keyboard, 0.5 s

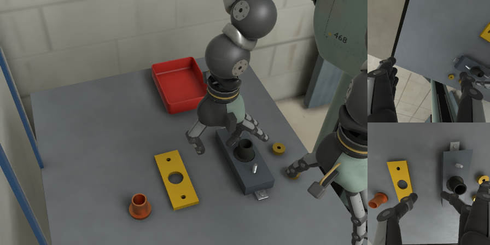R 79 694 570, -1 100 -1, 94 2 33, 47, tips 0 -33 145, 23 101 131, 0 32 147, -23 102 129. L 248 601 379, 0 100 0, -65 0 76, 126, tips 0 76 145, 23 -74 147, 0 -74 147, -23 -74 147. Base. Camera 785, 1 74 67, 100 -2 0

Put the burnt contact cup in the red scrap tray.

R> d58 r7 w20 x17 thumb 0 4 0 middle 0 -6 -1
